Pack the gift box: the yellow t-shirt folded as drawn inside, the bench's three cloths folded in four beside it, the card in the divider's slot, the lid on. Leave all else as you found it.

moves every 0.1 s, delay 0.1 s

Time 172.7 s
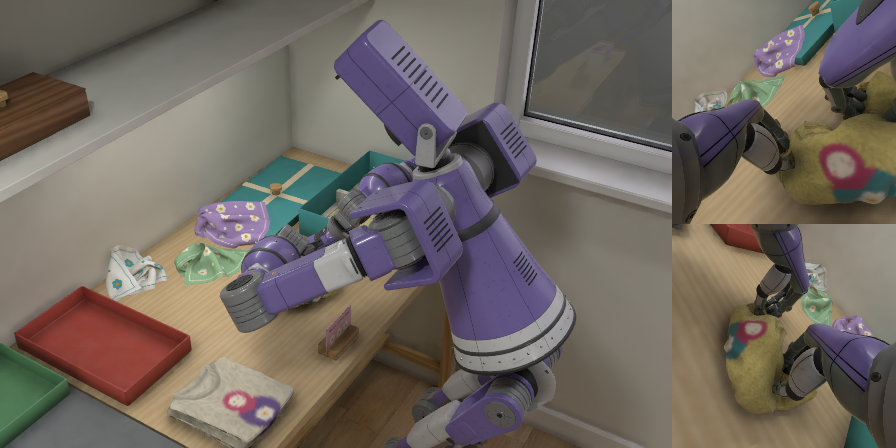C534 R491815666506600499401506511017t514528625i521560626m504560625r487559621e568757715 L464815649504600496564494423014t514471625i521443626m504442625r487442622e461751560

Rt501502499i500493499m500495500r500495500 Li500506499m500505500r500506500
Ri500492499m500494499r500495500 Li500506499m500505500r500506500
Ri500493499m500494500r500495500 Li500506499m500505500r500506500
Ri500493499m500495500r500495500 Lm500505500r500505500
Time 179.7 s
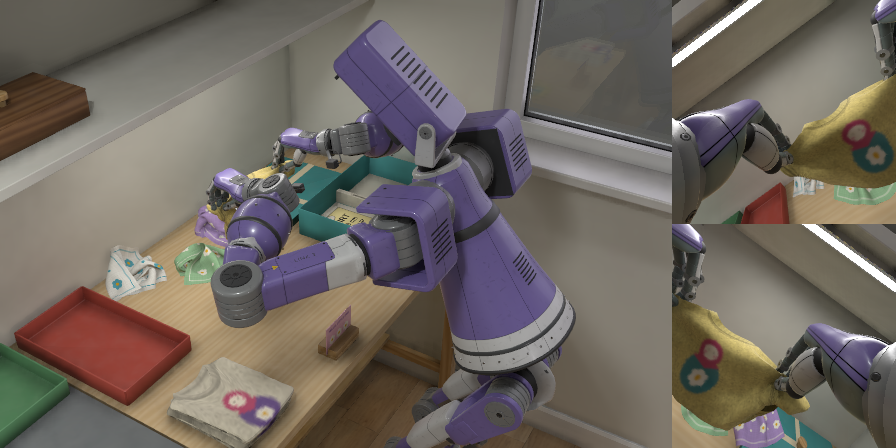C534 R466744685447582522424443532001t514533624i522549625m502550627r487547622e560737721 L438744643456582537562557446000t515464624i521450625m507451626r487453622e460728537

R492480504503502508500 L490480499505499506500i497521490
R495487504502501505500 L492487499504499505500
R497492503502501503500 L495492499
Lt504469486m498512494
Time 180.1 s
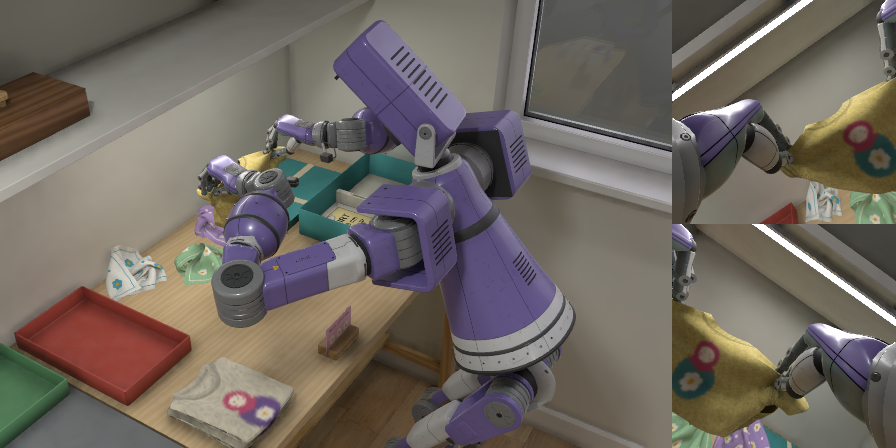C534 R462735686439575526431434531001t514533624i522549625m501550627r487547622e558736721 L434735643449575543557566452000t515465624i521451625m507451626r487453622e460727536

hold
R501501502500500500500 Lt504468486
hold
hold
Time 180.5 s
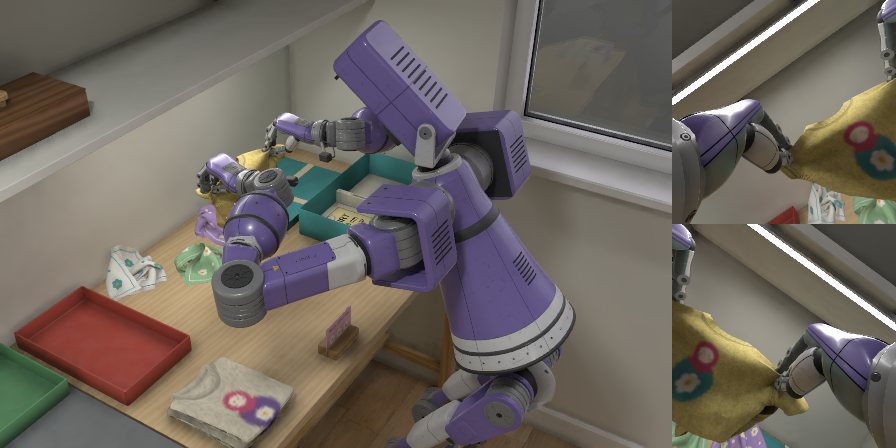C534 R462735687439574527432433530001t514533624i522549625m501550627r487547622e557736721 L434734643449574543557567452000t515464624i522451625m503454625r487453622e460727536

Lt504468485
hold
hold
hold
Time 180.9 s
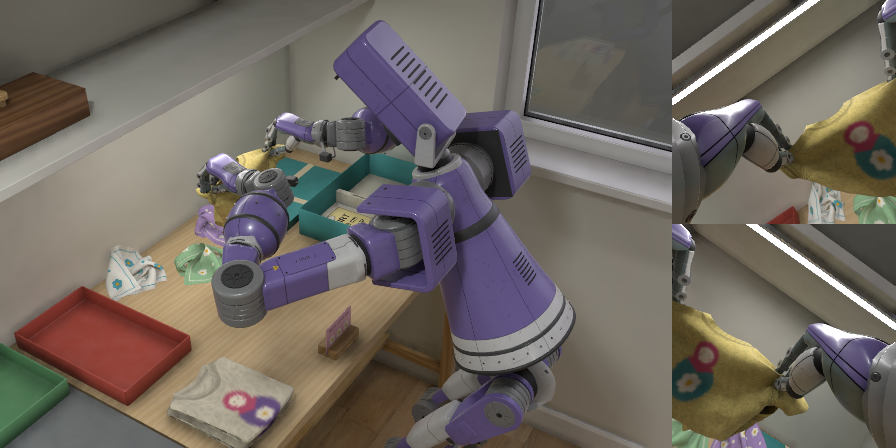C534 R462735687439574527432433530001t514533624i522549625m501550627r487547622e557736721 L434734643449574543557567452000t515464624i522450626m503454625r487453622e460727536

hold
hold
hold
hold
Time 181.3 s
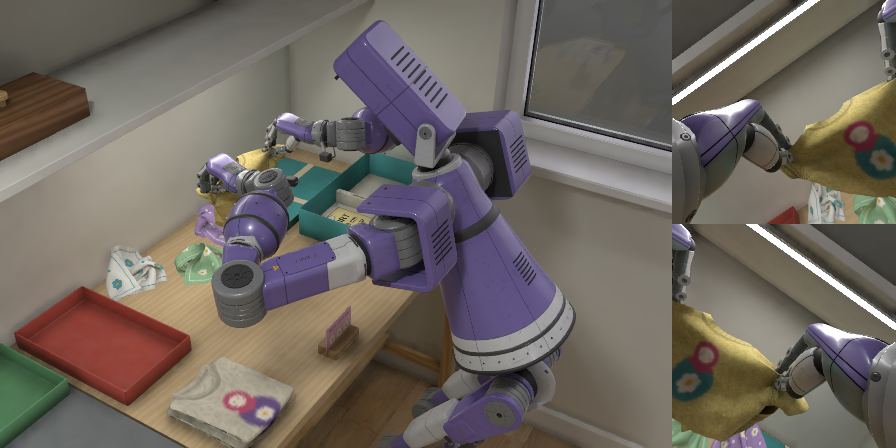C534 R462735687439574527432433530001t514533624i522549625m501550627r487547622e557736721 L434734643449574543557567452000t515464624i522450626m503454625r487453622e460727536

B499500500
B492504500
B481511501
B471518502
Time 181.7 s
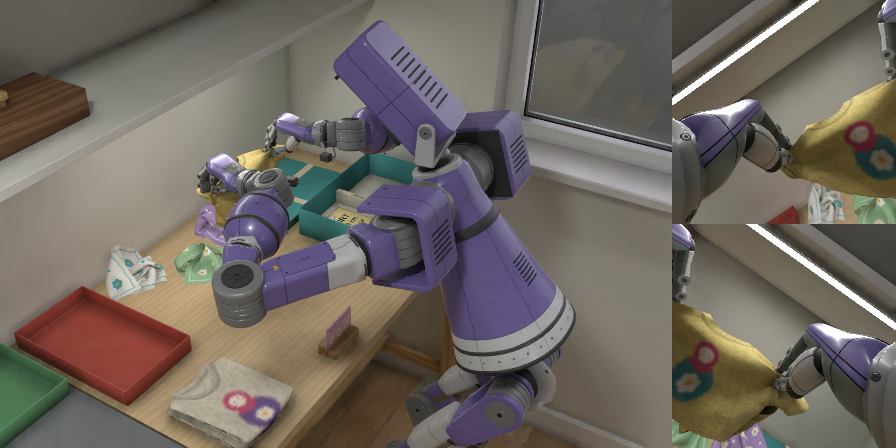C534 R462735686439574527432433530001t514533624i522549625m501550627r487547622e558736720 L434735643449574543557567452000t515464624i522450626m503454625r487453622e461727535

B468519502
B477514501
L498501501
hold
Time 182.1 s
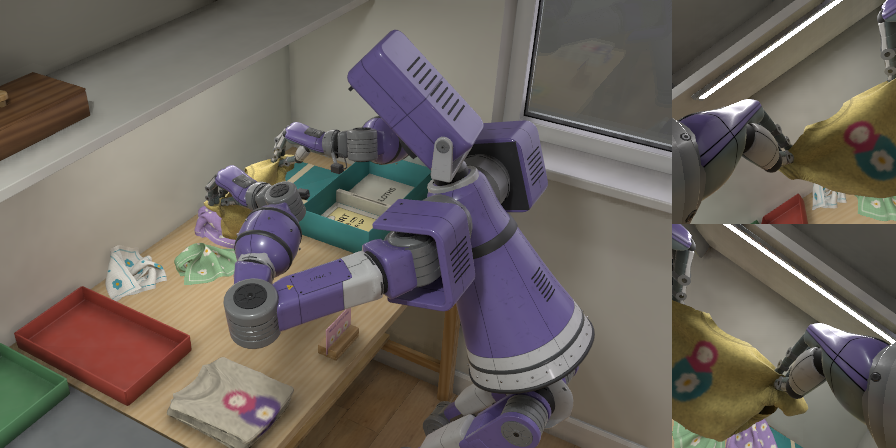C534 R469734672438574527432432529001t514533624i522549625m501550627r487547622e563736708 L441734628448574543557567453000t515464624i522450626m503454625r487453622e467727523

hold
hold
hold
hold
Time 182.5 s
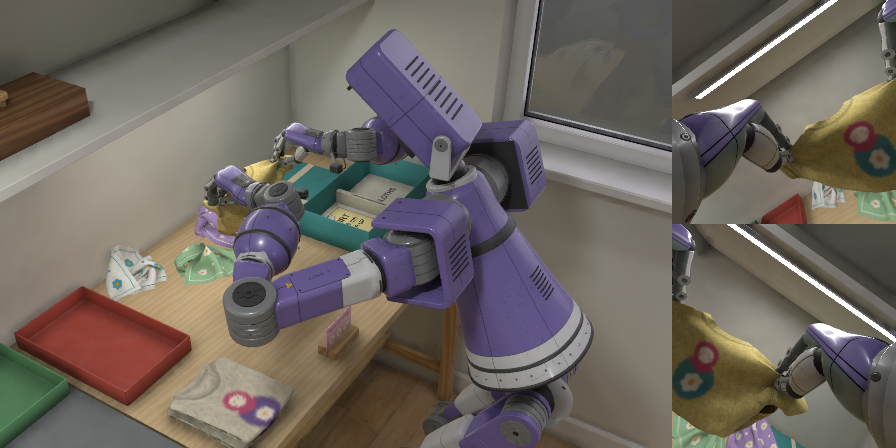C534 R468735674438574527432433530001t514533624i522549625m501550627r487547622e563736708 L440735630449574543557567452000t515464624i522450626m503454625r487453622e467727523

hold
hold
hold
R500500499500500500500 L500500499
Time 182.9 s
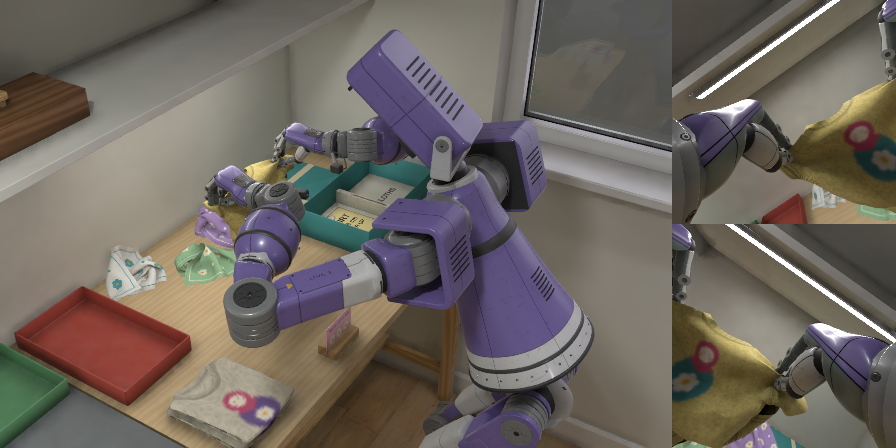C534 R468735674438574527432433530001t514533624i522549625m501550627r487547622e563736708 L440734630449574543557567452000t515464624i522450626m503454625r487453622e467727523

R500500500 L500500500
hold
hold
hold
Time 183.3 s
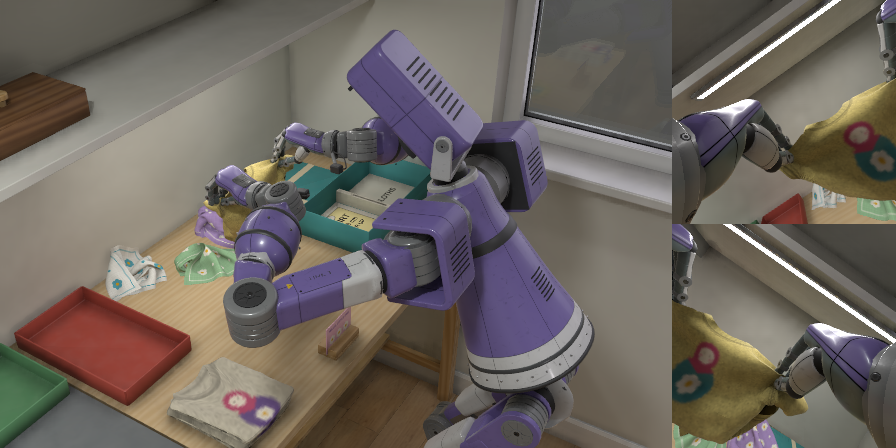C534 R468734673438574527432433530001t514533624i522549625m501550627r487547622e563736708 L440734630449574543557567452000t515464624i522450626m503454625r487453622e467727523

R500509504500499498500 L499509502498501498500
R500518508499498495500 L500518506497503497500
R500527512498496493500 L500527510495504495500
R501532513497495491500 L501533511493505494500
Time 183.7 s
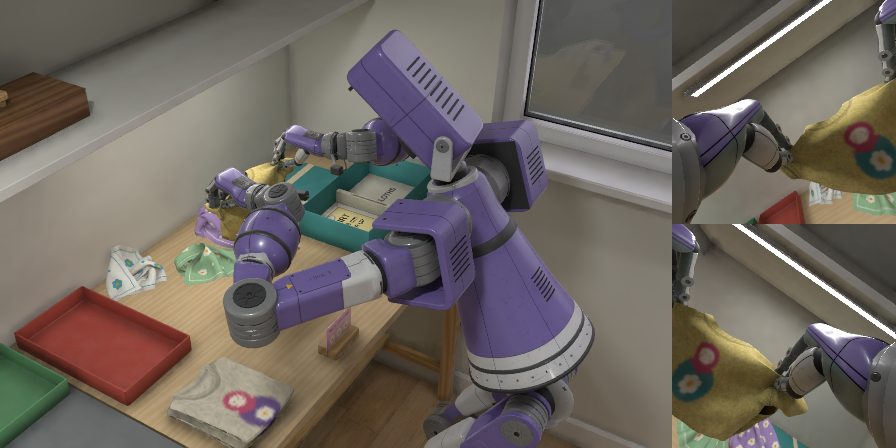C534 R468738674440576526430435529001t514533624i522549625m501550627r487547622e565737708 L440738631451576542557565450000t515464624i522450626m503454625r487453622e467728524

R501536513497494490500e519502505 L502535511492506493500
R502536512497494490500e518500505 L501537510492507493500
R502534511497494490500 L501535509493507492500
R502533509496494489500 L502533508492506492500e498502507
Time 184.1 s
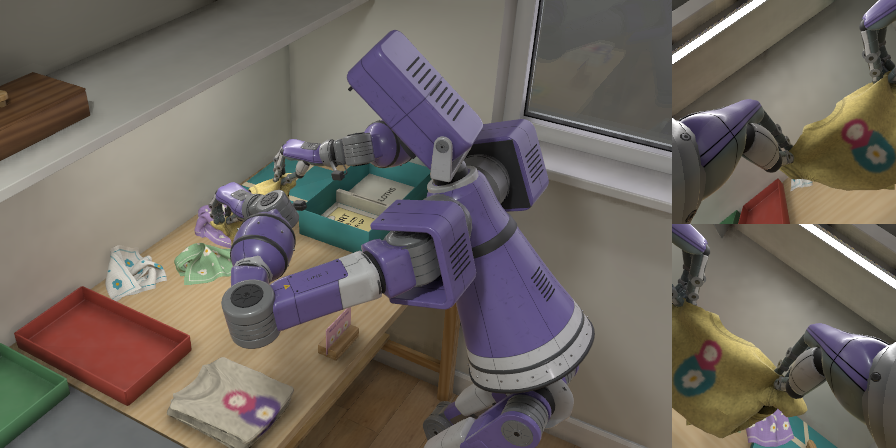C534 R468752678449584518420446526001t514533624i522549625m502549627r487547622e572738710 L441752636462584538558554439000t515464624i522450626m503455625r487453622e466731527

R502531507496494489500 L501531506492506492500e498499506
R502529506497494490500 L501529504492506493500e498499505
R502528503497496491500 L501528501493505494500
R503526500498498492500 L502526498494503495500
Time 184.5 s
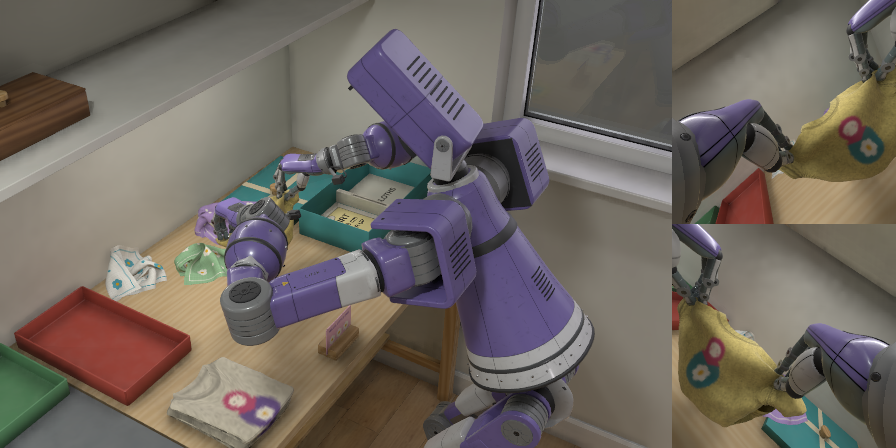C534 R469765681460591510411459521001t515533624i522549625m502549626r487547622e575738710 L442765638474592531558540429000t515464624i522450626m503455625r487453622e465732530

R506525497499499494500 L505524495495501496500
R509524495499500494500 L509523494496500497500
R512521494499500494500 L511521493496500497500
R513519493499500494500 L512520492495500496500
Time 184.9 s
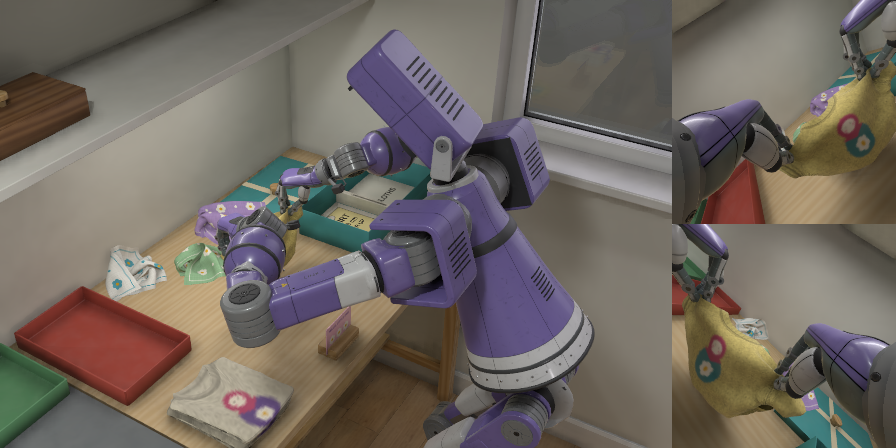C534 R471775679469595507407468520001t515533624i522549625m502549626r487547622e575741710 L445775637480595525558532425000t516464624i522450626m503455625r487453622e465734530

R513518493499500495500 L512518491495500497500
R514517493499500496500 L513517492496500498500
R515515493499500496500 L514515491497500498500
R515514492 L514514490497500498500e502501495
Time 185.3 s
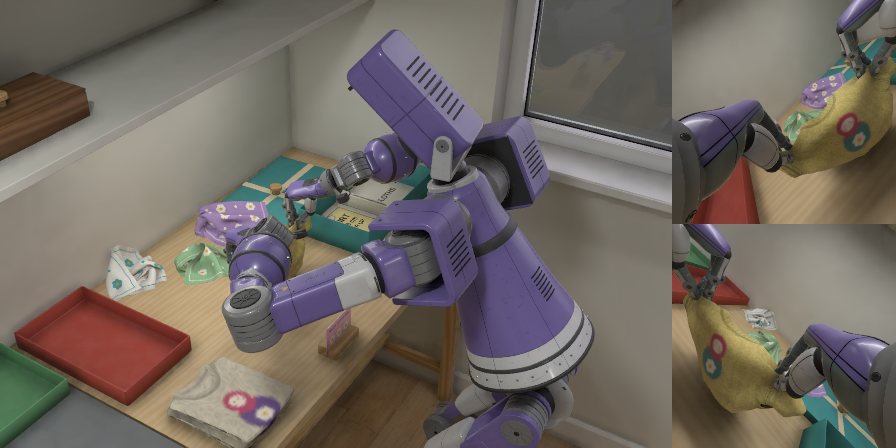C534 R477782676475597506406474520001t515533624i522549625m502549626r487547622e576743709 L450782634484597520559526424000t516464624i522450626m503455625r487453622e466736530

R515513492500500497500 L514512490498500498500
R517513491499500496500e507501501 L515512489498500498500
R518512491e507500501 L516512488497500498500
R518511490500500497500 L517512489497500498500
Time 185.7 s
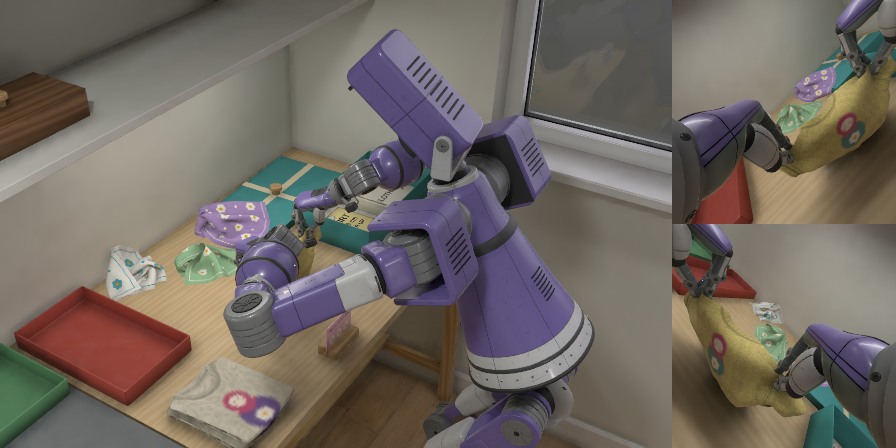C534 R482786673478597505405477520001t515533624i522549625m502549626r487547622e579745709 L455786630487597518560522423000t516464624i522450626m503455625r487453622e467737527

R517512491500500497500 L516511490497500498500
R516512491499500496500 L515512489
R517513491499500496500 L516513489497500498500
R517512491499500497500 L516513489497500498500
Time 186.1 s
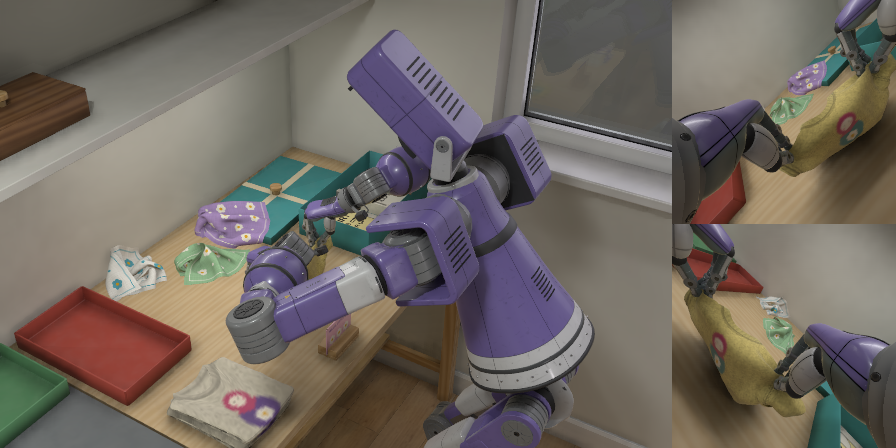C534 R490791668482598504404482521001t515533624i522549625m502549626r487547622e581746709 L463791626489598515561518423000t516464624i522450626m503455625r487453622e469739525

R517512491499500497500 L516512489497500498500
R517512490500500496500 L516512489497500498500
R517513490500500496500 L516512489497500498500
R517513491499500497500 L516512489e502502496
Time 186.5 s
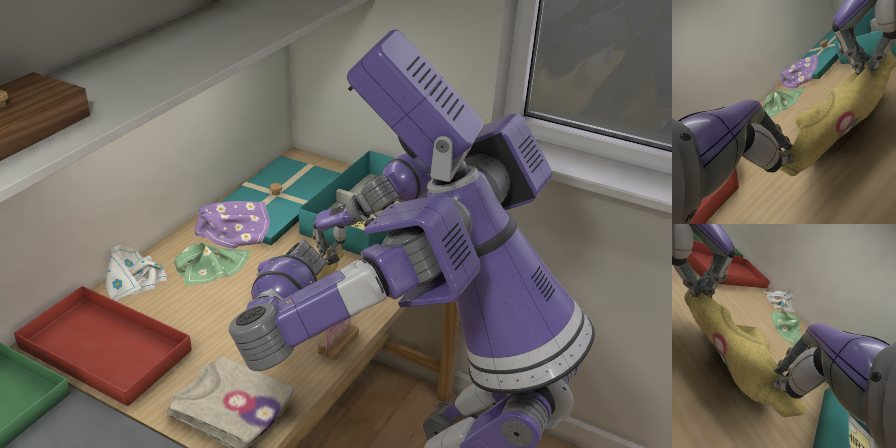C534 R496796664486599503403486521001t515533624i522549625m502549626r487547622e584749708 L470796621492599511561514422000t516464624i522450626m503455625r487453622e470742524

R517513492499500497500 L515513489497500498500
R516512492500500497500 L514512490497500498500
R514512492500500497500e503502499 L514513490497500498500
R514513492499500497500 L513512491
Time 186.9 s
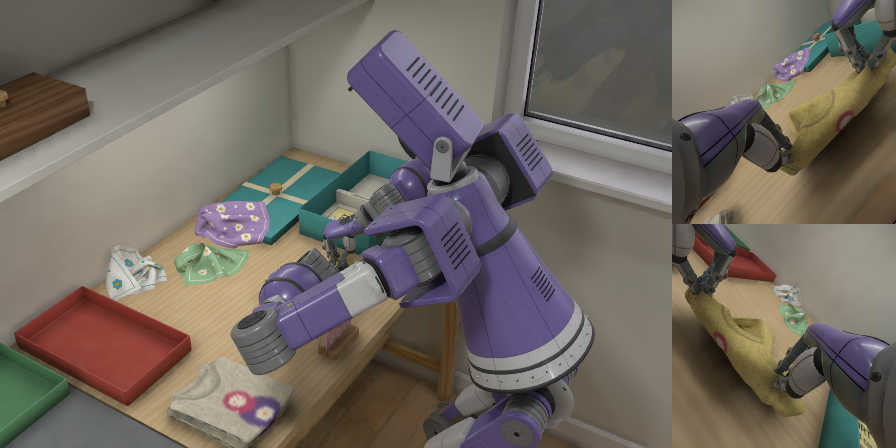C534 R503801660490599502403489521001t515533624i522549625m502549626r487547622e586751707 L476801617494600508561510422000t516463624i522450626m503455625r487453622e471743523

R513513493 L512513491498500499500
R513513493500500497500 L511513492
R512512494 L510512492498500499500
R510511495500499498500 L509510493
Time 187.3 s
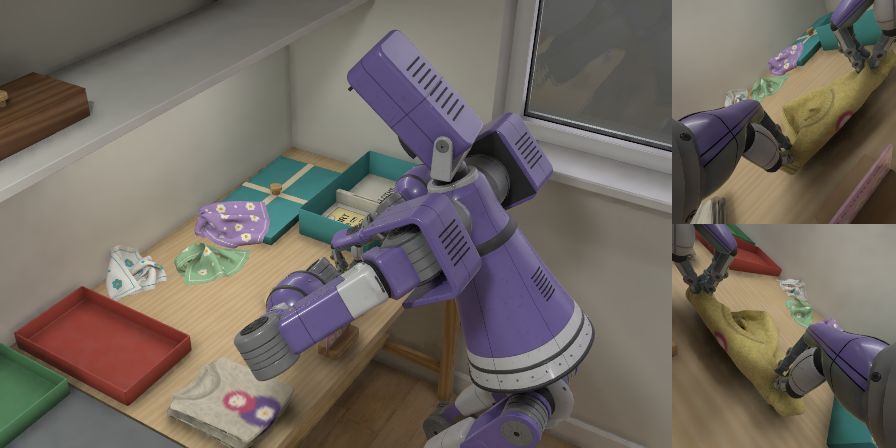C534 R507805657492600501403492521001t515533624i522549625m502549626r487547622e587753706 L481805615495600506562508422000t516464624i522450626m503455625r487453622e473746521

R508509496 L507508495499501499500
R506506498500500499500 L505507496
R504504499
L501502498499500500500
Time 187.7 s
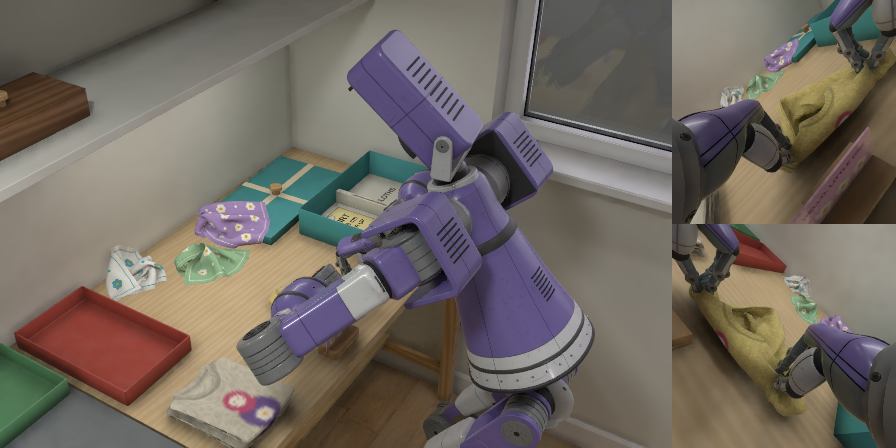C534 R511809655494600501402494521001t515533624i522549625m502549626r487547622e588755706 L484809612497600505561506421000t516464624i522450626m503455625r487453622e474747521

hold
L500501499
Rt504532486i496480490 Lt503469486m502507496
R502501501500500499500t502523492i498489495m502496497r500506501 Lt502479491i498512494m501499498r500494500
R503501500500500498500t501503498i499508500m502511499r500513501 L500501499499500499500t500499498i500492501m500486501r499485501
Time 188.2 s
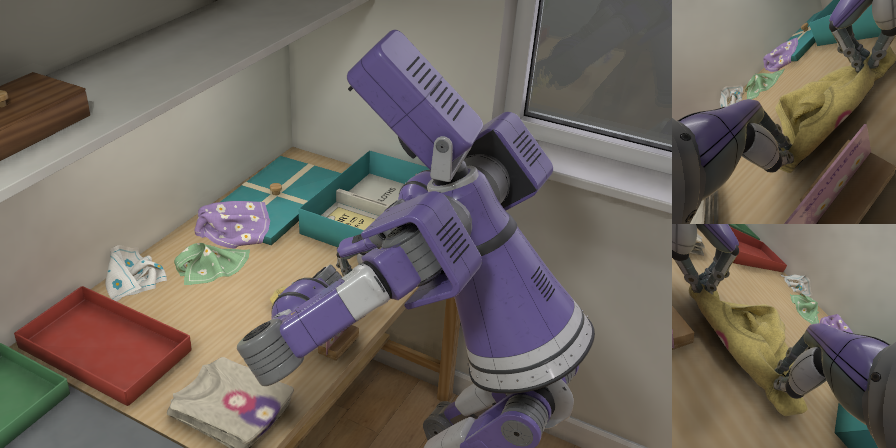C534 R511809655494600501402494521001t515533624i522549625m502549626r487547622e589755705 L485809612496600505561506421000t516463624i522450626m503455625r487453622e474748521

Rt500489500i500519501m501519500r499522500 L500500499498501499500t499514500i500482500m500477501r499478500
R503500500t499485500i499519500m501520499r500516500 L500500499t499519502i500482500m500480501r500485500
R503500499499500499500t499485501i498518499m501514500r501508499 L501500499499501499500t499517502i500484499m500487500r501492499
Rt500494501i499508499r501506499 Lt500507500i500493499m500494499r501494499
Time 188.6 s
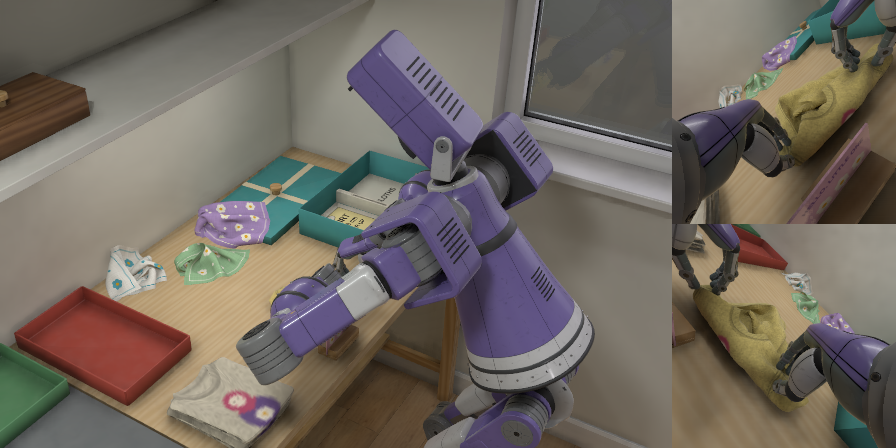C534 R512809655496600502402495521024t515526624i522565626m503566625r487567622e589755706 L484809612497600503561504421024t515473624i521434626m504434626r486433622e473747521

R502500499500500499500t500499500i499502499 L501500500499501499500t500501500i500498499m500497500
R502500499500500498500t500502500i500499500
R502500499
R502500499 L500499500499501499500
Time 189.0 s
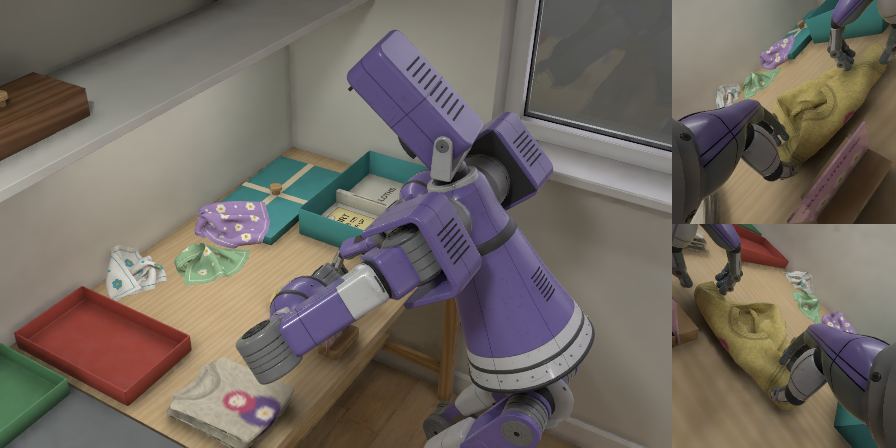C534 R513809654498600501402497521037t515521624i521573625m504572625r488573621e589755706 L485809612499600502560503420037t515479624i521427625m504428625r487427621e473747521

R502500499500499499500
R502500499
R502500499499500499500 L501500500499500500500
L501500500499501499500
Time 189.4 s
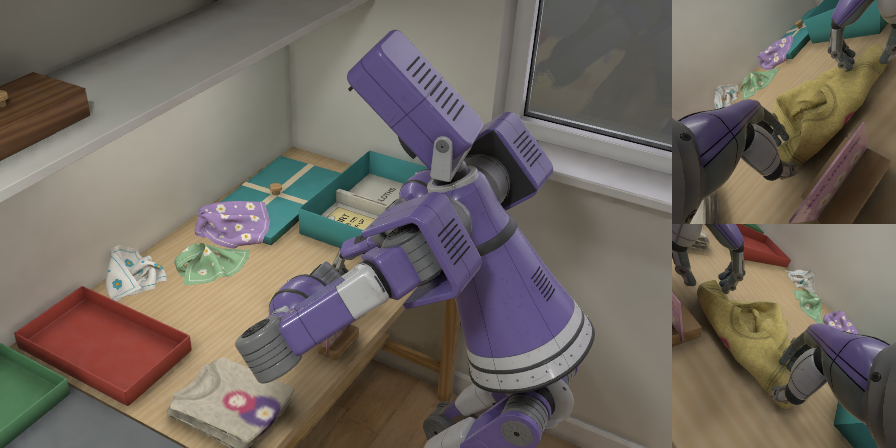C534 R514809654499600501402499520036t515521624i521572625m504572625r488573621e589755706 L485809612499600501559501419037t515479625i521427625m504428626r487427621e473746521

R501500500500500499500
hold
hold
hold
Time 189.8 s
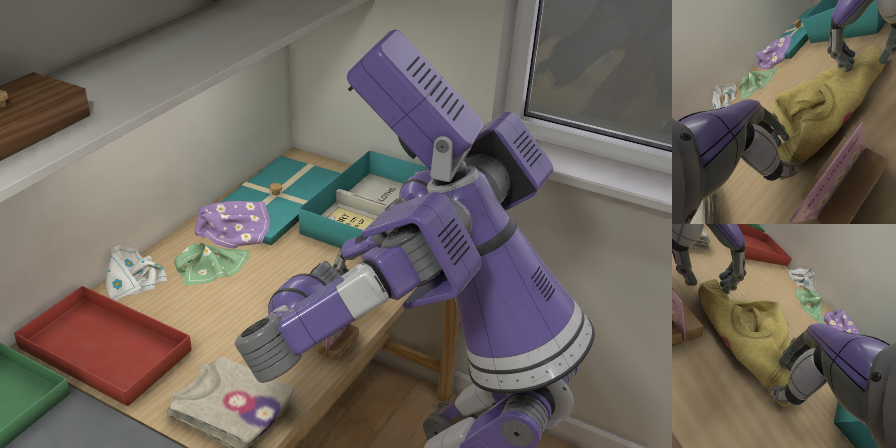C534 R515809654500600500402500521036t515521624i521572625m504572625r488573621e589755706 L485809612500600500558500419037t515479625i521427625m504428626r487427621e473746521

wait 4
R500495501 L500495500
R500489501 L500489500
R499483502 L499484500
R499480502 L497481500
R498478504e497487506 L496479500
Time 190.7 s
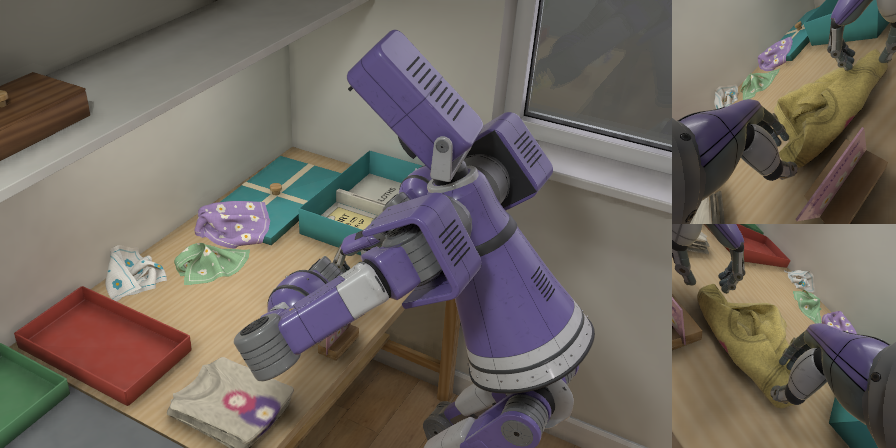C534 R515805654500600500402500521036t515522624i521572625m504572625r488573621e588753707 L485805611500600500558500419037t515479625i521427625m504428626r487427621e472744521

R497480505e496486506 L495478501
R497487504 L493479501
L492481500
L495488500
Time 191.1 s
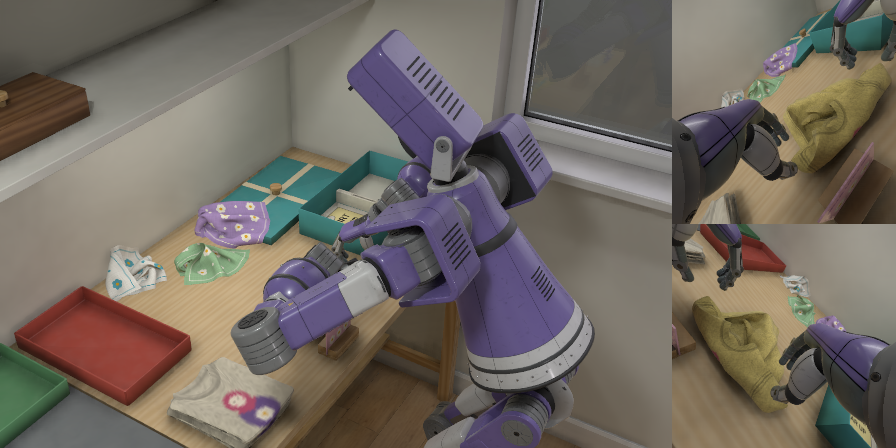C534 R514798656500600500402500521036t515522624i521572625m504572625r488573621e587748709 L483796612500600500558500419037t515479625i521427625m504428626r487427621e471740520

hold
hold
hold
R506509509 L503514500e500504503
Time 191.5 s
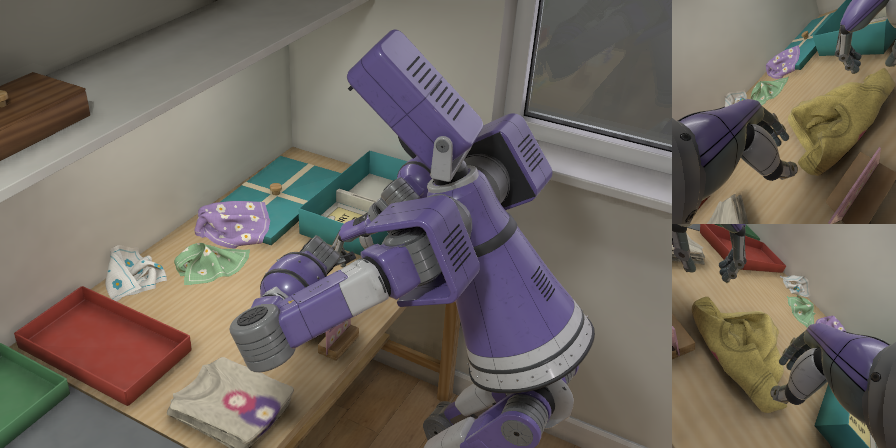C534 R513798656500600500402500521036t515522624i521572625m504572625r488573621e587748709 L482793612500600500558500419037t515479625i521427625m504428626r487427621e471738520

R511518519 L505527500
R513521521 L506531501
R510519516 L505528500
R506518510 L503524499500500501500
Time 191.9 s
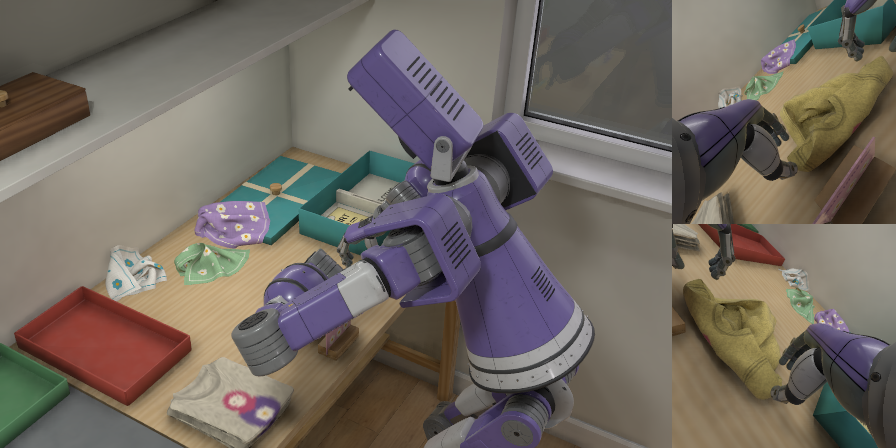C534 R517804662500600500402500521036t515522624i521572625m504572625r488573621e595746709 L483803612500600500558500419037t515479625i521427625m504428626r487427621e471742521

R502516504 L501519500
R501514501499500501500 L500516500
R500514500 L500516500
R500513500 L500514500
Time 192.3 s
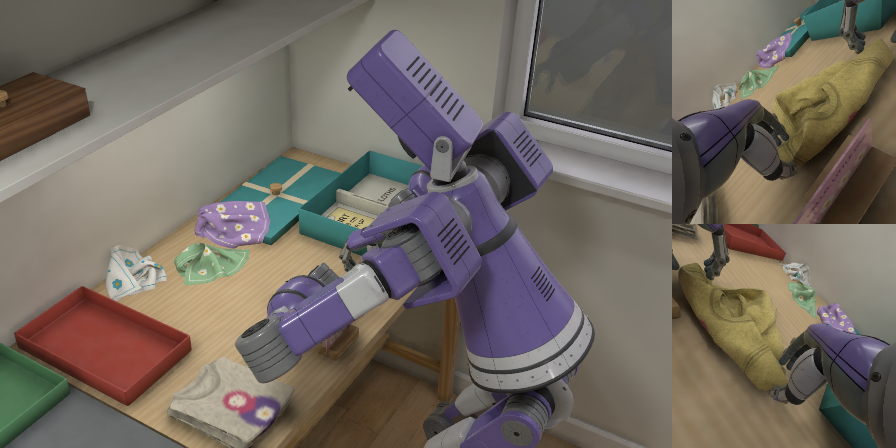C534 R518811664499600500402500521036t515522624i521572625m504572625r488573621e599747708 L484811612499600500558500419037t515479625i521427625m504428626r487427621e473747521

R500512499501500501500 L500512500501500501500
R500510499 L500508499
R500508500 L500505500
L500503500i500500501
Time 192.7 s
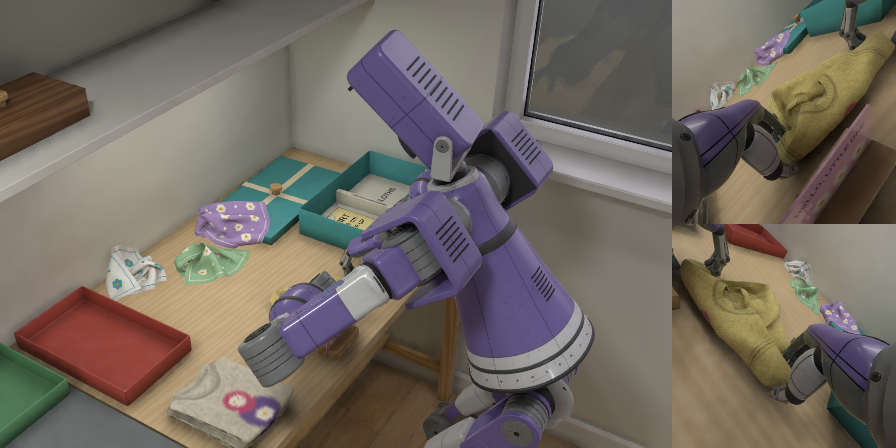C534 R518815664499600500402499520036t515522624i521572625m504572625r488573621e599750707 L484815612499600501558502419037t515479625i521427625m504428626r487427621e474749521

hold
R500500500
hold
Rt500503500i500498500m500497500r500498500 Lt500496500i500504500m500503500r500502500
Rt500505500i500496500m500495500r500496500 Lt500494500i500507500m500506500r500504500
Ri500496500m500495500r500496500 Lr500504500
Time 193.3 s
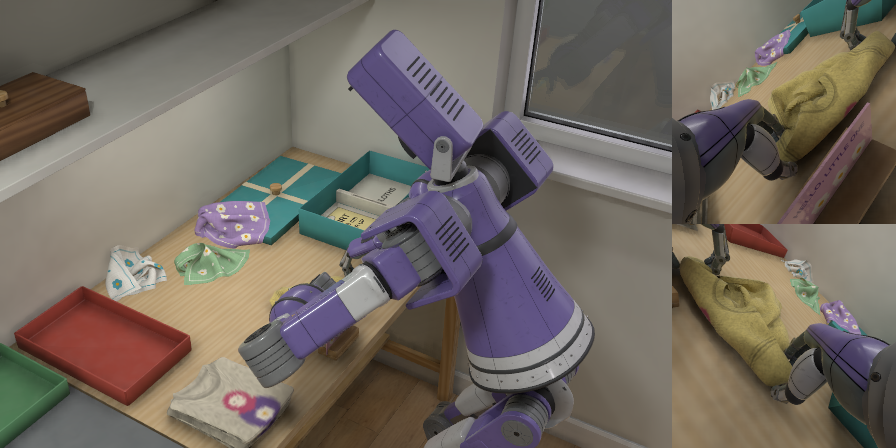C534 R518816664499600500402498521036t515522624i521572625m504572625r488573621e599750707 L484816612498600501558502419036t515479625i521428626m504428626r487427621e474749521

Rt500504500i500496500m500495500r500496500 Lt500495500i500507500m500506500r500504500
Rt500504500i500496500m500495500r500496500 Lt500495500i500507500m500506500r500504500
Rt500504500i500496500m500495500r500496500 Lt500495500i500507500m500506500r500504500
Rt500504500i500496500m500495500r500496500 Lt500495500i500508499m500506500r500504500
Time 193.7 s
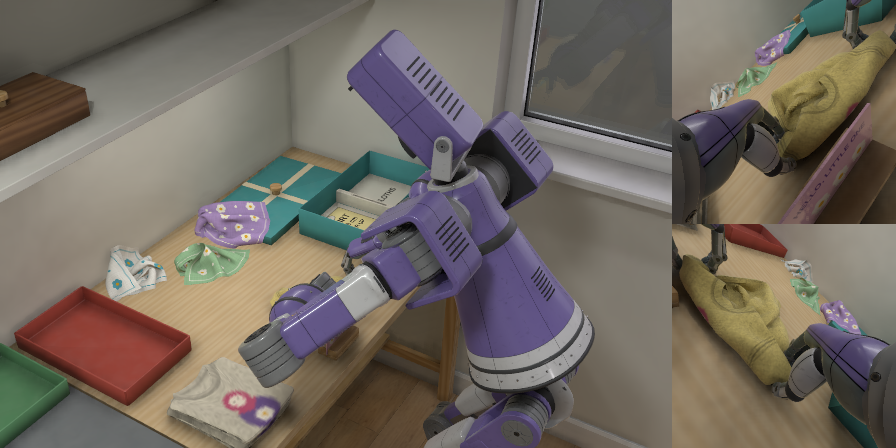C534 R518816664499600500402498521023t515528624i521567625m504565625r488567621e599750707 L484816612498600501558502419021t515472625i521436626m504436626r487433621e474749521

Rt500504500i500496500m500495500r500496500 Lt500495500i500508499m500506500r500504500
Rt500504500i500495500m500495500r500496500 Lt500495499i500508499m500506499r500504500
Rt500504500i500495500m500495500r500496500 Lt500494500i500506500m500506500r500504500
Rt500504500i500495500m500495500r500496500 Lt500494500i500506500m500506500r500504500
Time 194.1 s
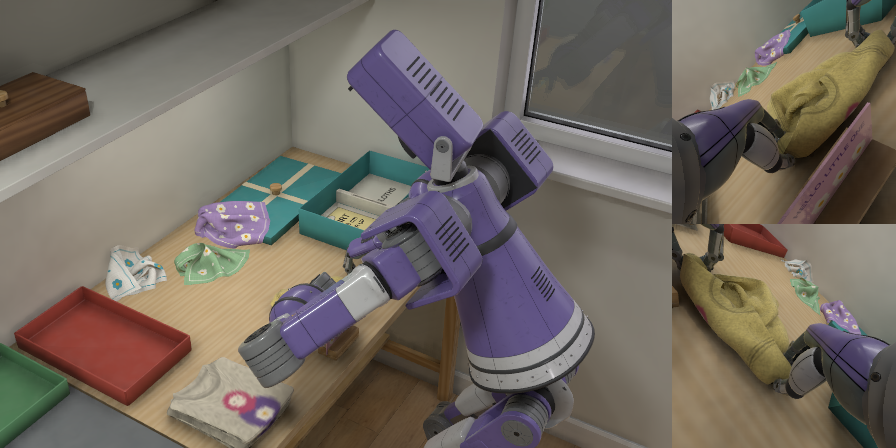C534 R518816664499600500402498521013t515532624i521562625m504559625r488562621e599750707 L484816612498600501558502419008t515467625i521444626m504444626r487438621e474749521

Rt500504500i500495500m500495500r500496500 Li500507499m500505500r500504500
Rt500505500i500495500m500495500r500496500 Lt500492499m500507499r500504500
Rt500505500i500494500m500495500r500495500 Lt500488497i499509497m501504498r500507500
Rt500505500i500494500m500494500r500495500 Lt502475491i498515494m501507496r500510500
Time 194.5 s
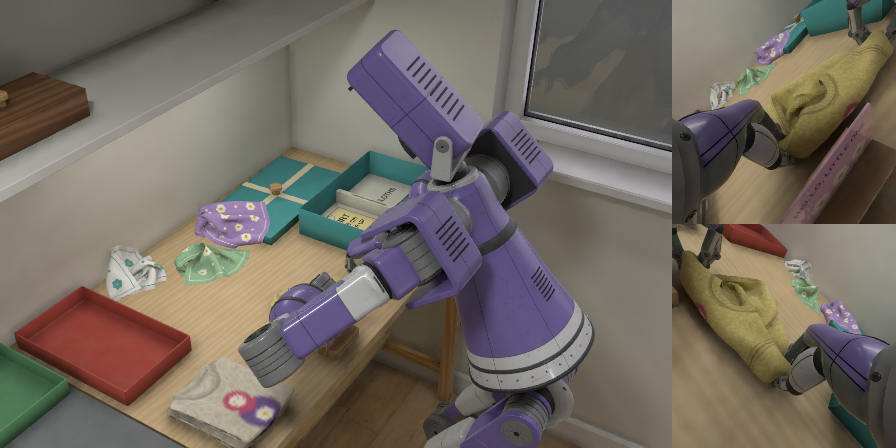C534 R518816664499600500402498521003t515537625i521556626m504553626r488557621e599750707 L484816612498600501558502419003t515466626i522447626m503449626r487443621e474749521

Rt500507500i500493499r500495500 Lt504464484i497522490m501510494
Rt500509499i500492498m500495499r500495500 Lt504462482i497524489m501512494
Rt501517494i499489496m500494497r500494500
Rt503530488i498482493m501490495
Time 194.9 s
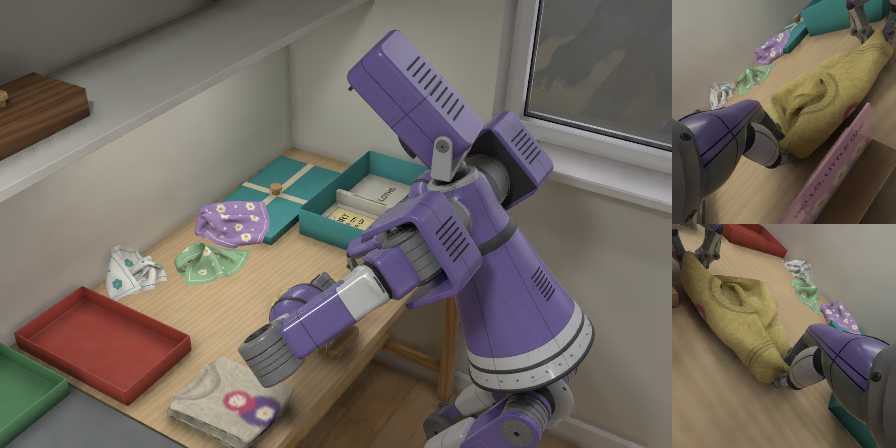C534 R518816664498600500402498521000t515537626i521553626m504550627r487551622e599750707 L484816612499600501558502419000t515463626i522447626m503450626r487452621e474749521

Rt504539480i497477489m502487493
R500501500t504538481
Rm502489494
hold
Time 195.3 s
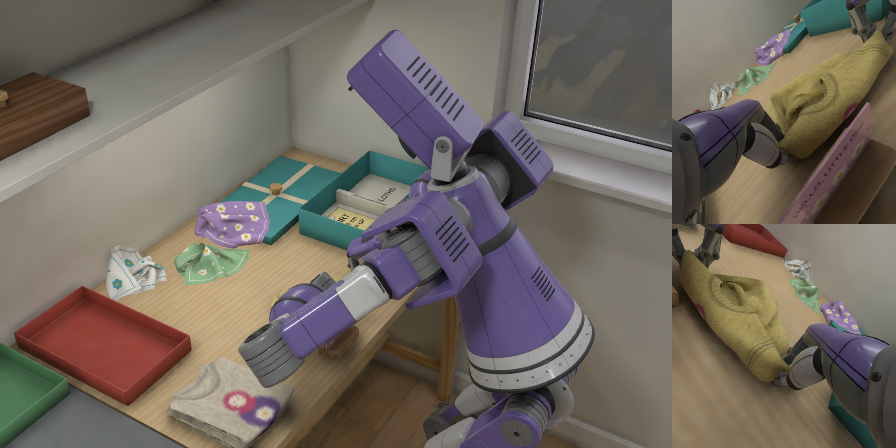C534 R518816664499600500402498521000t516539626i522552626m503546625r488547622e599750707 L484816612499600501558502419000t515463626i521447626m504450626r487453621e474749521

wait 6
R500498500 L500499500
R499496501 L499497500
R497493501 L498493501
R496490502 L497491502e495492502
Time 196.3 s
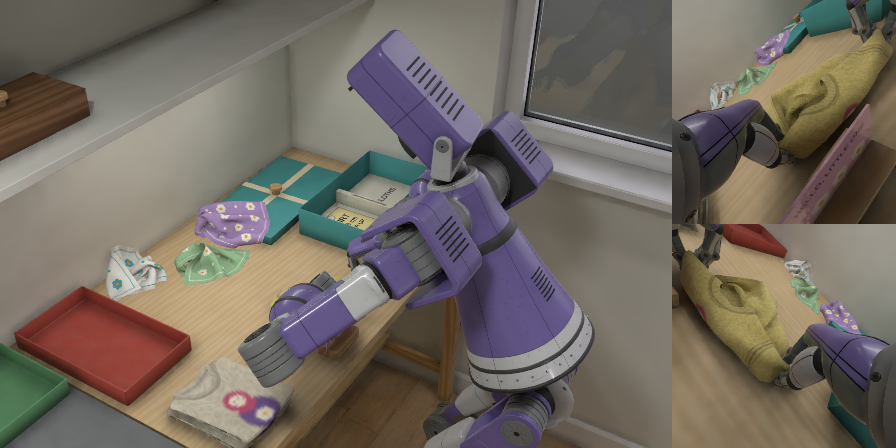C534 R518815664499600500402498521000t516539626i522553626m503546625r488547621e599750707 L484815612499600501558502419000t515463626i521447626m504450626r487453621e474749521

R495488502499500499500 L495488502499500499500e494490503
R494487503 L493487503
R492485503 L492485503
R491484504501501501500 L491484504501499501500
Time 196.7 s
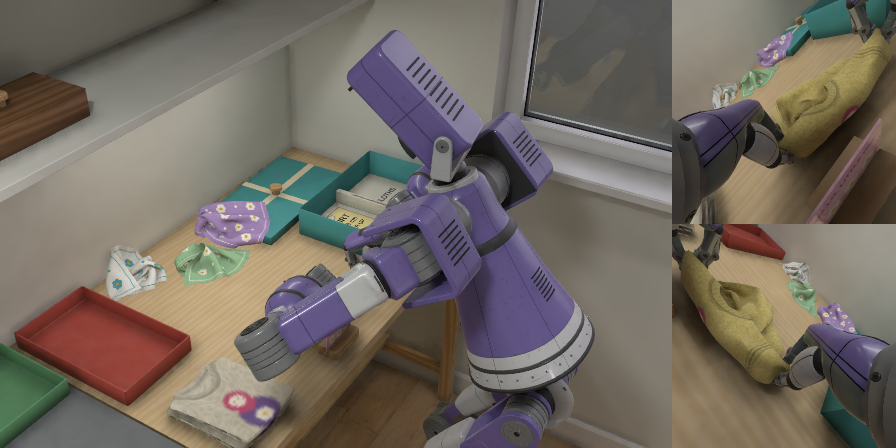C534 R516811665499600500402499521000t516539626i522553626m503546625r488547621e598748708 L482811613500600500558500419000t515463626i521447626m504450626r487453621e472746522

R490484505501501502500e493492503 L490483504502499501500
R487483505501501503500 L488483505502499502500
R484481506501501503500 L485481506503498502500
R482480507500501503500 L483481507503498502500
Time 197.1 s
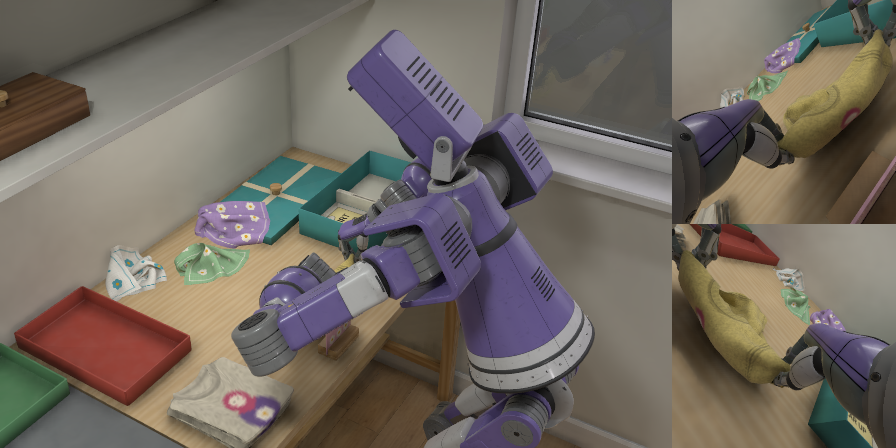C534 R512804667497600501402497522000t516539626i522553626m503546625r488547621e595745710 L477804614498600502559503420000t515463626i521447626m504450626r487453621e471742522

R480478509501501504500 L481478507503498502500
R479478509501501504500 L481478507503498502500
R478477509501501504500 L479477508503498503500
R479477509501501503500 L479477509503498503500
